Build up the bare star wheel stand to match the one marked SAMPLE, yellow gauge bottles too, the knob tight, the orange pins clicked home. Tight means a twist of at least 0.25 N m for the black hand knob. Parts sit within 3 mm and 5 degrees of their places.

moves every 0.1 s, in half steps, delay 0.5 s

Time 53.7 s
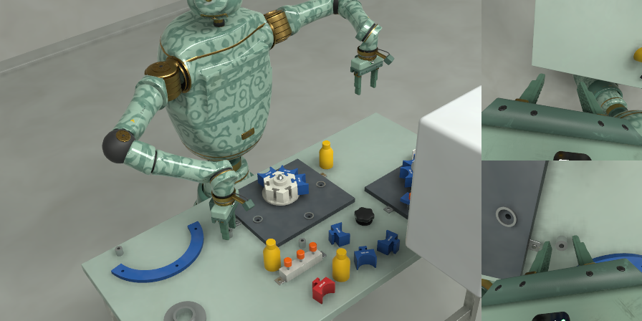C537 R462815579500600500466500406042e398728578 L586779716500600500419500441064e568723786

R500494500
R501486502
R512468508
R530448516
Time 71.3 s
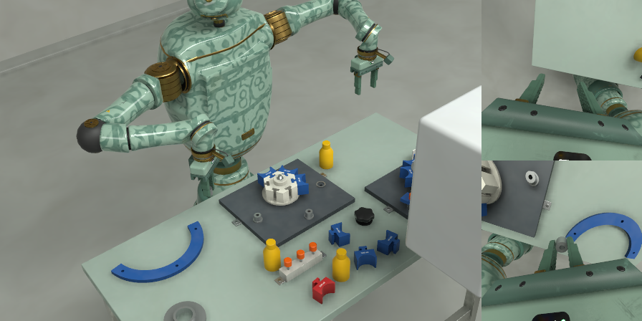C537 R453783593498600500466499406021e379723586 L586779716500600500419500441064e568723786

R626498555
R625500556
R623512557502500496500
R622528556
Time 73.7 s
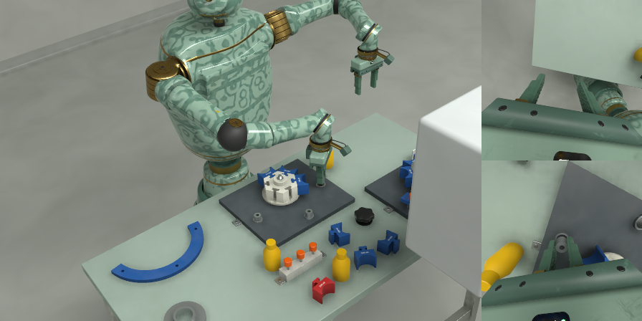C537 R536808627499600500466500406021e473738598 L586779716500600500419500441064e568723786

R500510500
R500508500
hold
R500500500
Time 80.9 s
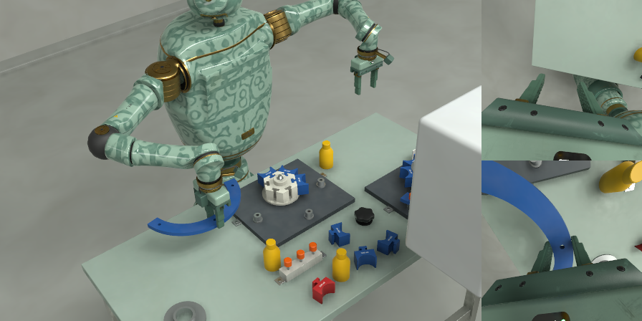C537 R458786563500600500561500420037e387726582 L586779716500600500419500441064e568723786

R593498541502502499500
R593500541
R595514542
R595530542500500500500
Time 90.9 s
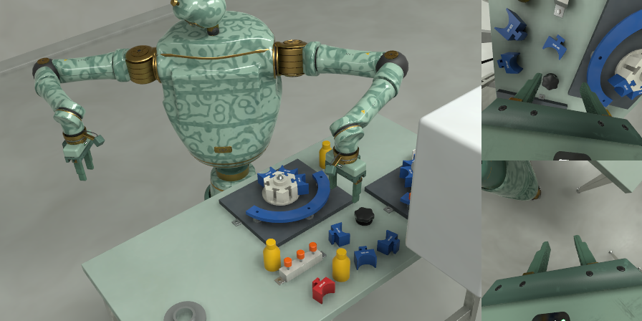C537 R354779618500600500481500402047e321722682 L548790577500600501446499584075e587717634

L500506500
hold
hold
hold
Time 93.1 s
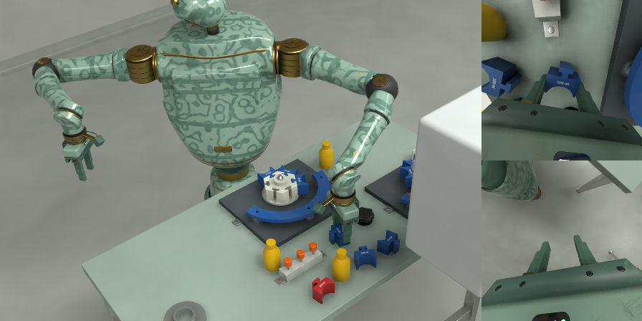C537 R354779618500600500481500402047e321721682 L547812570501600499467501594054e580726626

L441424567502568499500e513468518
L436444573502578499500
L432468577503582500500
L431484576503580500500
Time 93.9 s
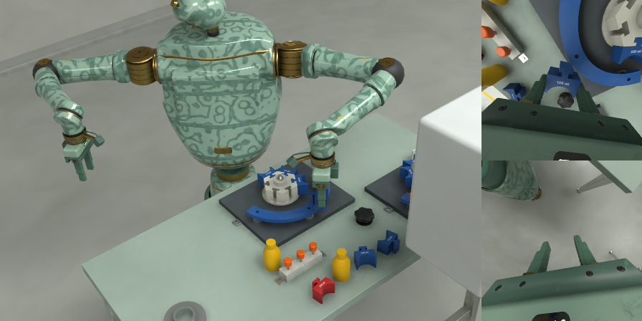C537 R354779618500600500481500402047e321722682 L531788587501600498531501595054e585717632

L481520521501522502500
L492520509
L498514501500502500500
L500506500
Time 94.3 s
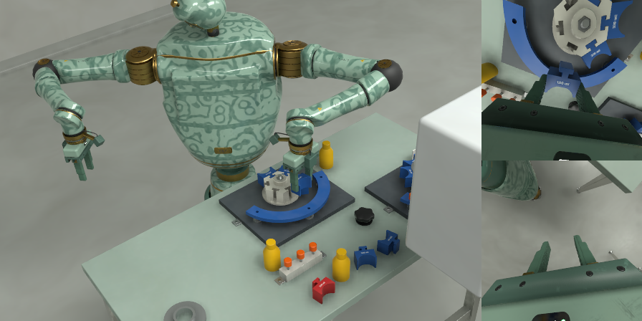C537 R354779618500600500481500402047e321722682 L518788601501600499575500566054e583717628

hold
hold
hold
hold
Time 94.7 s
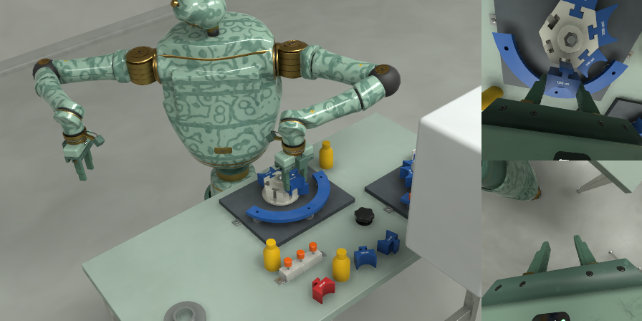C537 R354779618500600500481500402047e321722682 L516792604501600500581500559054e581720627

hold
L500500503
L498500504
L497500503500500503500
L497500503
L498502501
L498506501
L500510500
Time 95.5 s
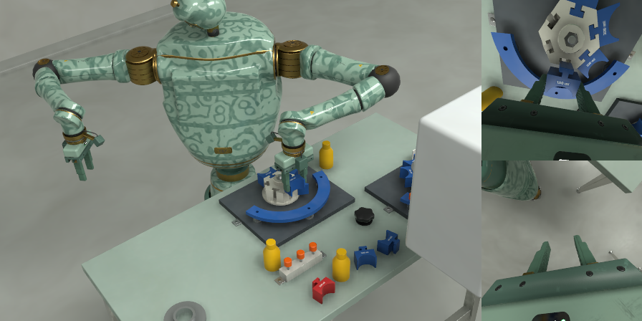C537 R354779618500600500481500402047e321722682 L516793604501600499581500559054e581720626

L500510500
L500510500
L500510503
L500510503
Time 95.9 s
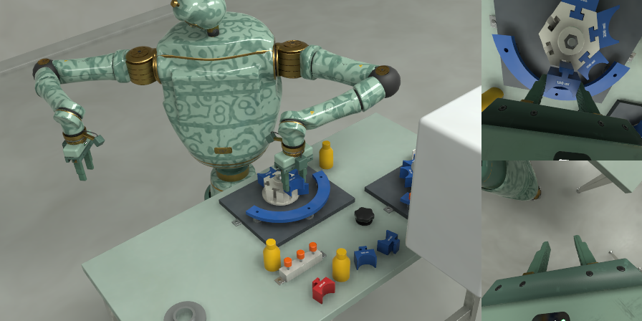C537 R354779618500600500481500402047e321722682 L515793604500600499581501559054e581720627

L500508500
L500510500
L500510500
L501510502
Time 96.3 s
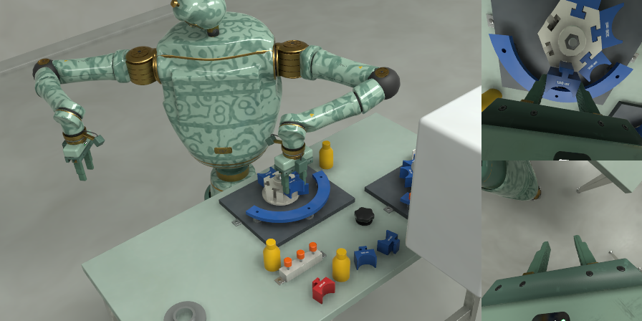C537 R354779618500600500481500402047e321722682 L515796604500600499581501559054e581722626

L501510502
L500510500
L500508500
L500508500
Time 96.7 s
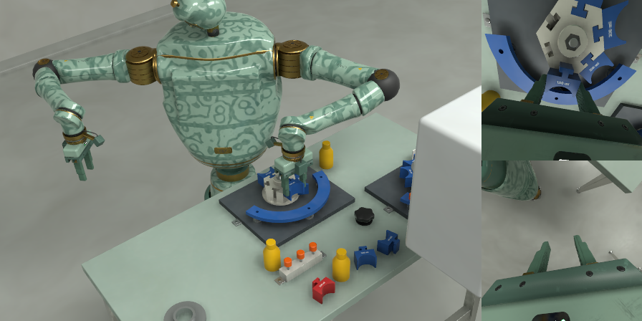C537 R354779618500600500481500402047e321722682 L515798604500600499581501559054e581723626

L498510501
L498510501e497498497
L501510502
L500508500
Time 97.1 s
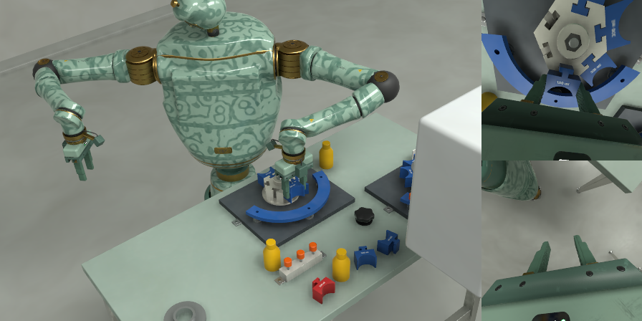C537 R354779618500600500481500402047e321722682 L515800604500600499581501559054e581724626

L501510502
L500510500
L500510500
L500506500
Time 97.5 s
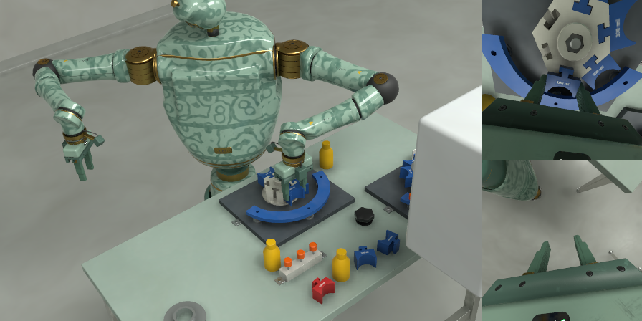C537 R354779618500600500481500402047e321722682 L515803604500600499581501559054e580724625

L500498500
hold
hold
hold
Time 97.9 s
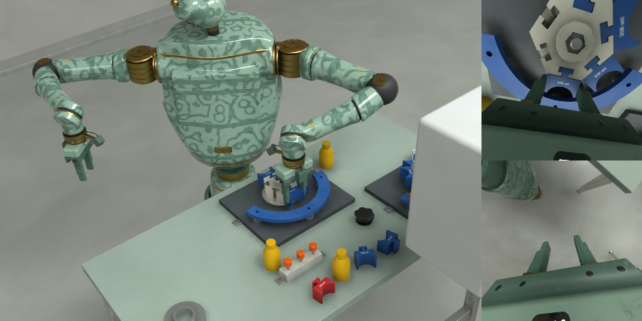C537 R354779618500600500481500402047e321722682 L515805604500600499581501559054e580726625

hold
hold
L501500502500500500510
hold
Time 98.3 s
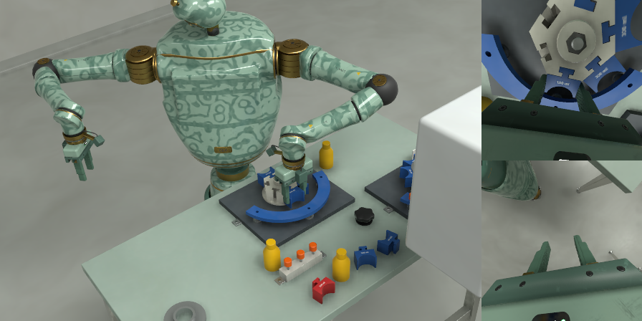C537 R354779618500600500481500402047e321722682 L515805604500600499581501559054e580726625

hold
L498492501
L500480500
L503458497
L507440496500500500511
L527442479500496500500
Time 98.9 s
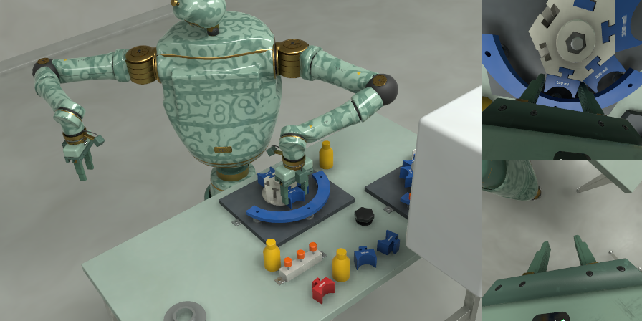C537 R354779618500600500481500402047e321722682 L515805604500600499581501559064e580726625

L553462460502492499500
L580482439502490499500
L596492425500488500500
L605498420500488500500
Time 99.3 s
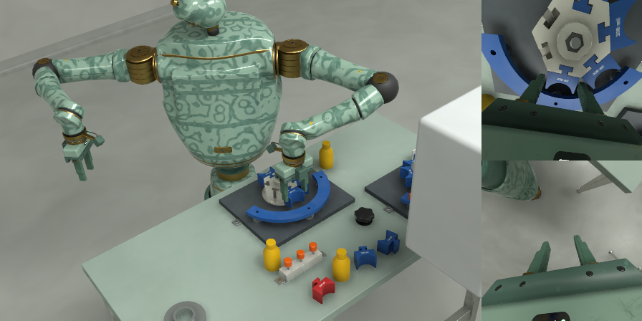C537 R354779618500600500481500402047e321722682 L515799604500600499581501559064e581722627

L608500417500486500500
L608500417499486498500
L608500417499486498500
L608506417499486498500e489500481
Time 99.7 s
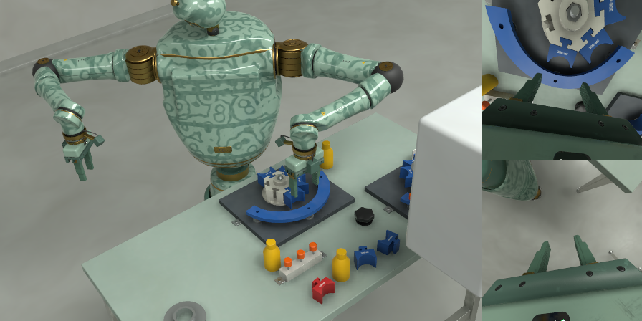C537 R354779618500600500481500402047e321722682 L528792594500600500578500563075e587720635

L607514419499488498500e481504469
L590532427497490497500e475512461
L569554446497492497500
L541552468497494497500
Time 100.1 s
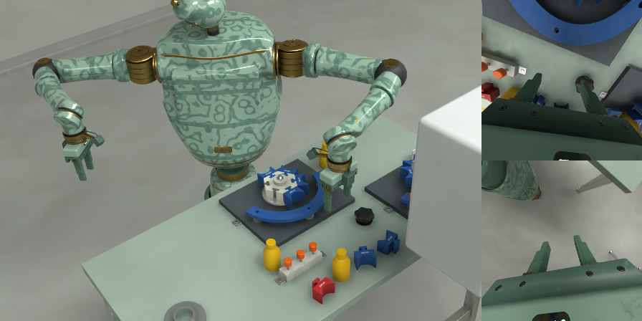C537 R354779618500600500481500402047e321722682 L551792577499600501571500571075e588721636

L518538487
L505520496
L500510500
hold
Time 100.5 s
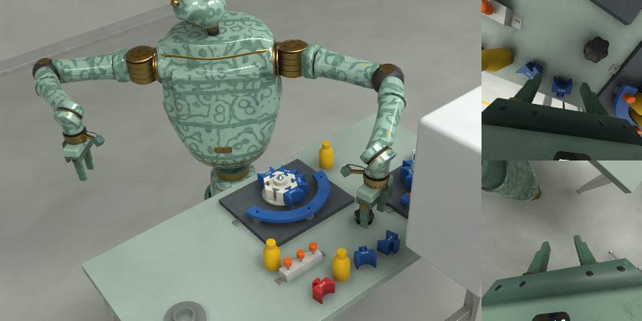C537 R354779618500600500481500402047e321722682 L571796562499600501565499576075e583724629

hold
hold
L505506503
L510516505
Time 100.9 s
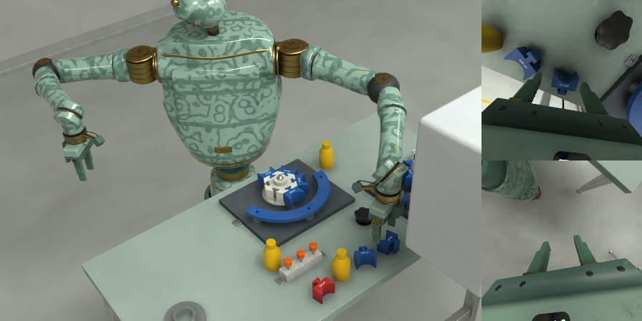C537 R354779618500600500481500402047e321722682 L575803559500600501563499577075e581726627

L511528506500498500500
L509536508
L505532503497498500500
L501522502
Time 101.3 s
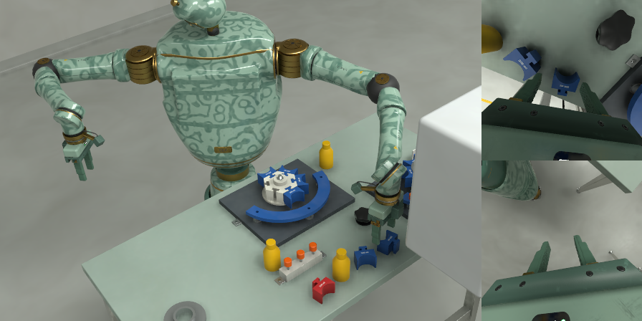C537 R354779618500600500481500402047e321722682 L575804559500600500563500577075e581726627

L500510500
L500504500500500500460
L500500500500500500460
L498500501500500500460
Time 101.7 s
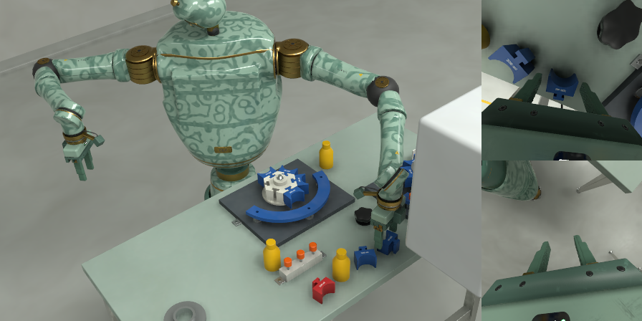C537 R354779618500600500481500402047e321722682 L577811560500600500562500578075e581729627

L500500503500500500490
L501498502500500500490
L500492500500500500490
L497478503500498500500
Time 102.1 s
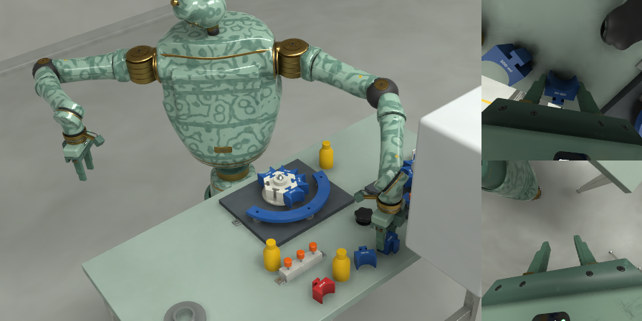C537 R354779618500600500481500402047e321722682 L577812560501600499562500578054e581730627

L482450510500490500500
L463424521501476502500
L432406537501456502500e523450530
L404400554503438500500
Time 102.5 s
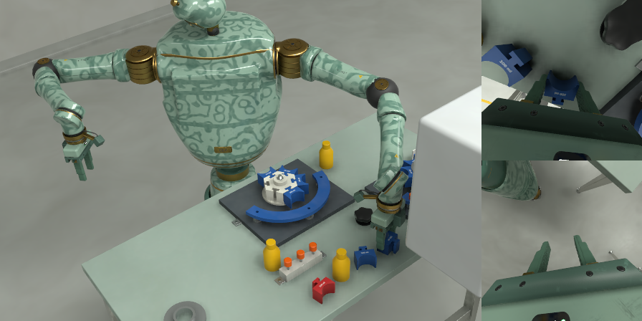C537 R354779618500600500481500402047e321722682 L577812560501600499562500578054e581730627

L388410563503426500500
L383430566504422502500
L382458568504422502500
L382482565504422502500
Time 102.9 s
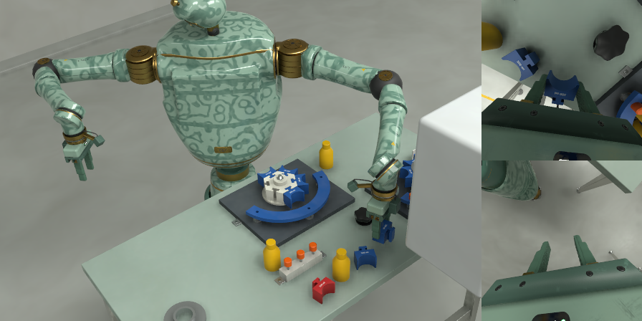C537 R354779618500600500481500402047e321722682 L570798564501600499547501588054e585723632

L380494566503422500500
L380498566501422502500e466468455
L380500566501420502500e453462448
L383500566501420502500e436460439
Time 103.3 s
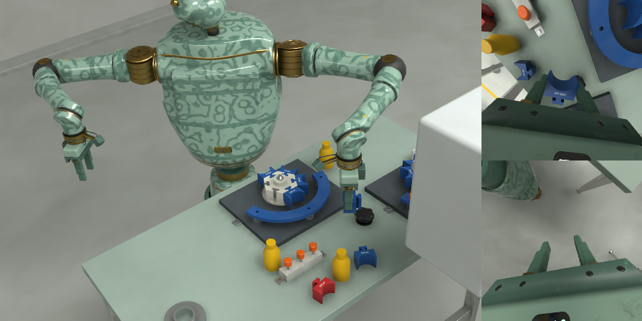C537 R354779618500600500481500402047e321722682 L545783577501600498494502600054e587715635

L388504563501426502500
L398510556501434502500
L429530540501452502500
L458546525501472502500
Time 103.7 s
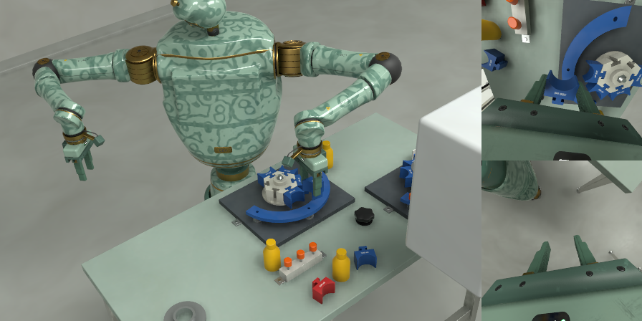C537 R354779618500600500481500402047e321722682 L520782590501600498441502581054e580709626

L482546513501488502500
L495532504
L498516501
L500506500
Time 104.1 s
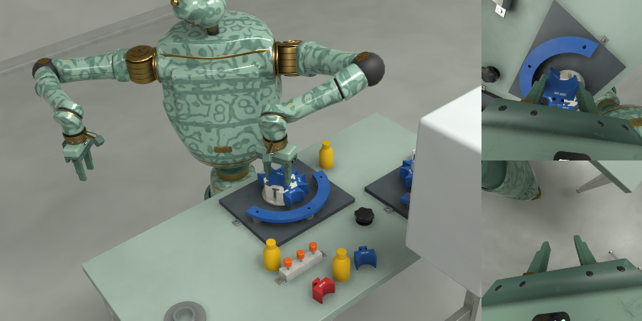C537 R354779618500600500481500402047e321722682 L500785601502600499411502546054e565703614

hold
hold
hold
hold
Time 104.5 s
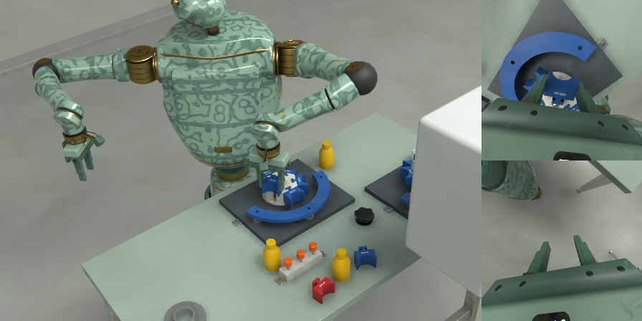C537 R354779618500600500481500402047e321722682 L497793602501600499409501541054e562707611

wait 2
L497500500
L497504500
L498508501497500500500
L501510502
L500510500500500500500
L500510500
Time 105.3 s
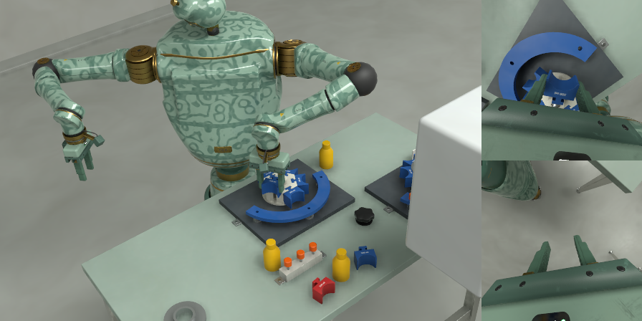C537 R354779618500600500481500402047e321722682 L497793602501600499409501541054e562708611

L500512500
L500498500
hold
hold
